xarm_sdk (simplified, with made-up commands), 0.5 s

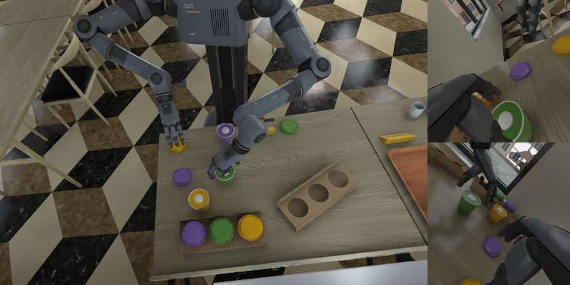R 486 -68 133, 13 2 -99, 87 47 12, 96, tips 16 -13 122, 29 105 124, 6 107 125, -18 107 121. L 589 150 97, 1 -2 -100, -64 76 -2, 94, tips 17 9 123, 29 -102 125, 6 -102 125, -13 -41 67. Base. Camera 956 296 881, -50 -23 -83, -25 96 -11
right.set_servo_cartesian([486.2, -68.0, 133.0, 173.0, 2.4, 118.3])
right.set_gripper_position(850)
right.move_thumb(16.5, -13.0, 121.8)
right.move_index(28.9, 104.6, 124.0)
right.move_middle(5.6, 106.7, 124.9)
right.move_ring(-18.0, 107.2, 121.1)
left.set_servo_cartesian([589.5, 150.3, 96.8, -178.6, -0.2, -139.9])
left.set_gripper_position(832)
left.move_thumb(16.8, 8.7, 123.1)
left.move_index(28.6, -101.7, 124.9)
left.move_middle(5.6, -101.9, 124.8)
left.move_ring(-13.1, -40.5, 66.7)
base.move(0.0, 0.0, 0.0)

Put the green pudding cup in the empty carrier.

right.set_servo_cartesian([486.2, -67.9, 133.0, 173.0, 2.4, 118.3])
right.move_thumb(16.6, -13.0, 121.8)
right.move_index(29.5, 106.4, 123.8)
right.move_ring(-18.4, 106.5, 121.2)
left.set_servo_cartesian([590.0, 151.0, 73.3, -178.6, -0.2, -139.9])
left.set_gripper_position(732)
left.move_thumb(16.8, 0.8, 124.3)
left.move_index(28.4, -96.9, 125.1)
left.move_middle(5.6, -96.7, 124.8)
left.move_ring(-13.1, -39.5, 66.7)
